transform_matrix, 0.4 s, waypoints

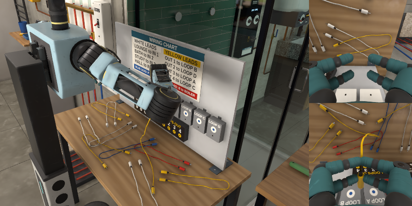R 355 -221 268, 4 6 -100, 0 100 6, 0, tips 19 -5 108, 19 6 108, -19 11 107, -19 -11 107. L 359 341 213, 4 0 -100, 0 100 0, 24, tips 19 20 109, 19 -20 109, -19 -20 109, -19 20 109. Base. Camera -283 -987 884, 55 68 -49, 78 -63 1
right matrix: -0.999 -0.004 0.036 0.355 -0.002 0.998 0.065 -0.221 -0.036 0.065 -0.997 0.268; gripper: 0.000; thumb: 0.019 -0.005 0.108; index: 0.019 0.006 0.108; middle: -0.019 0.011 0.107; ring: -0.019 -0.011 0.107
left matrix: -0.999 0.000 0.043 0.359 0.000 1.000 -0.002 0.341 -0.043 -0.002 -0.999 0.213; gripper: 0.024; thumb: 0.019 0.020 0.109; index: 0.019 -0.020 0.109; middle: -0.019 -0.020 0.109; ring: -0.019 0.020 0.109
base: 0.000 0.000 0.000

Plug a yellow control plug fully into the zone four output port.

right matrix: -0.999 -0.005 0.032 0.410 -0.005 1.000 -0.002 -0.224 -0.032 -0.002 -0.999 0.114; thumb: 0.019 0.007 0.097; index: 0.019 -0.012 0.091; middle: -0.019 -0.006 0.092; ring: -0.019 0.007 0.092
left matrix: -0.999 0.000 0.043 0.359 0.000 1.000 -0.001 0.341 -0.043 -0.001 -0.999 0.213; ring: -0.019 0.020 0.108
